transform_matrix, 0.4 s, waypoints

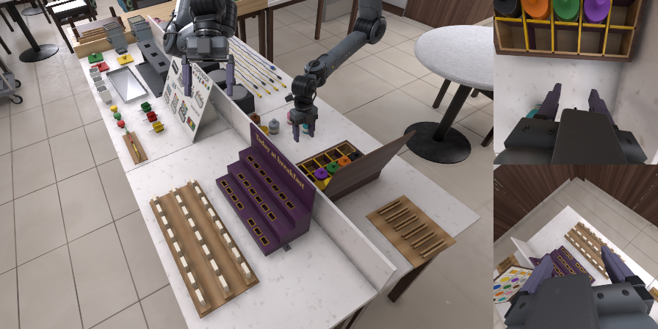R 571 -180 508, 65 0 -76, 0 -100 0, 94. L 292 92 114, 14 7 -99, 44 -90 0, 54. Base. Camera 1192 -8 922, -67 -10 -73, -8 99 -6
right matrix: 0.762 -0.002 0.647 0.571 -0.002 -1.000 -0.001 -0.180 0.647 -0.001 -0.762 0.508; gripper: 0.094
left matrix: 0.885 0.444 0.139 0.292 0.438 -0.896 0.072 0.092 0.156 -0.003 -0.988 0.114; gripper: 0.054
base: 0.000 0.000 0.000

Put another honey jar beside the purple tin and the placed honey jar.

right matrix: 0.762 -0.001 0.647 0.571 -0.001 -1.000 0.000 -0.180 0.647 -0.001 -0.762 0.508
left matrix: 0.904 0.340 0.258 0.217 0.327 -0.941 0.092 -0.049 0.274 0.001 -0.962 0.104
